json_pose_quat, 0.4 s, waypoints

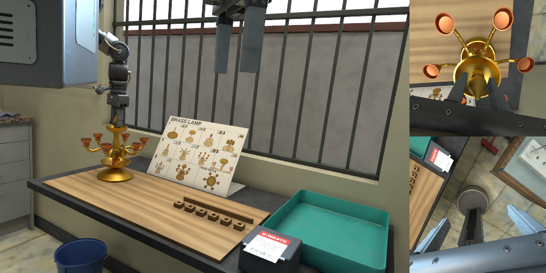R 350 -164 466, 0 0 -100, 0 -100 0, 110. L 154 680 244, 0 0 -100, -45 89 0, 38. Camera 215 -570 437, 24 95 -18, 97 -23 8
{"right": {"position": [0.350, -0.164, 0.466], "rotation": [0.001, -1.000, 0.000, -0.001], "gripper": 0.110}, "left": {"position": [0.154, 0.680, 0.244], "rotation": [0.002, -0.231, 0.973, 0.000], "gripper": 0.038}}

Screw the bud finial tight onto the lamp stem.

{"right": {"position": [0.351, -0.164, 0.466], "rotation": [0.001, -1.000, 0.001, -0.001]}, "left": {"position": [0.155, 0.680, 0.244], "rotation": [0.002, -0.215, 0.977, 0.000], "gripper": 0.000}}
